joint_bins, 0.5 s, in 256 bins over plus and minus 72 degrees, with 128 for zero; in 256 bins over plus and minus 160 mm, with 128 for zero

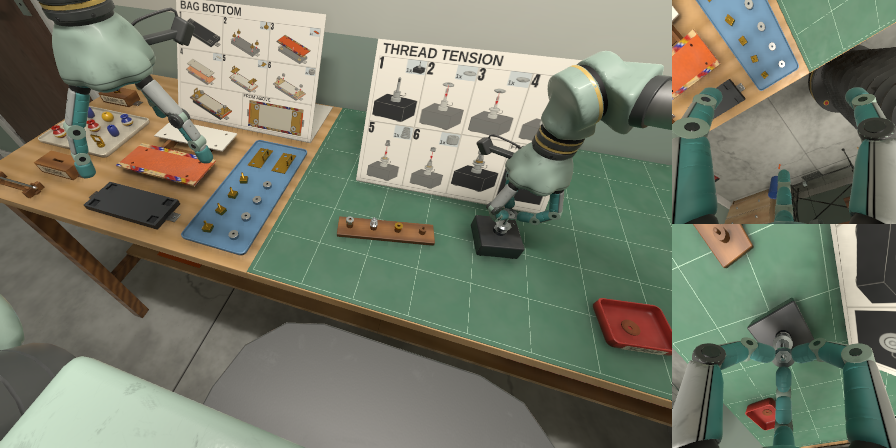R joints 103 25 -113 81 -102 89 -107, 572 -154 887, 0 0 -100, 67 -74 0, 21, tips 0 -19 132, 16 9 132, -16 9 132. L joints 126 71 -97 116 -121 139 -95, 360 379 1070, 0 0 -100, 0 -100 0, 142, tips 0 82 147, 71 -41 147, -71 -41 147. Torso joints 301. Base. Camera 99 26 1331, 60 20 -77, 32 -95 0

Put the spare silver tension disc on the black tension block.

126 128 128 128 127 126 129 11 128 128 128 128 128 128 128 128 128 128 128 128 128 128 128 128 255 128 128 128 128 128 128 128 128 128 128 128 128 128
